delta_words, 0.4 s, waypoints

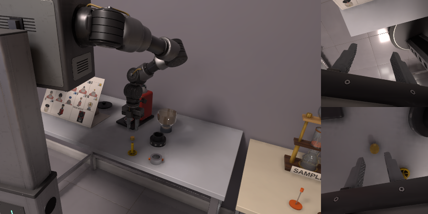R -110 624 1072, 0 100 0, 90 0 -43, 38. L -663 357 1192, 0 100 0, 60 0 -80, 66. Base. Camera 703, 3 42 91, 100 -6 0

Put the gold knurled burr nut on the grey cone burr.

R left 1 down 64 near 1 tipaway 0 L left 1 B500500500
